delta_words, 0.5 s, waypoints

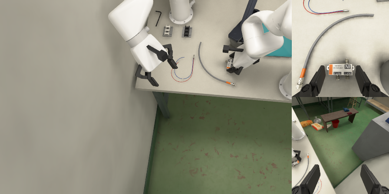R -110 904 433, 47 67 -57, -70 -11 -70, 89. L 173 1216 613, -48 87 13, 26 0 96, 70. Camera 1247, -18 92 36, 98 19 0

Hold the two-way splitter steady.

R right 0 L down 3 tipaway 0 close 40
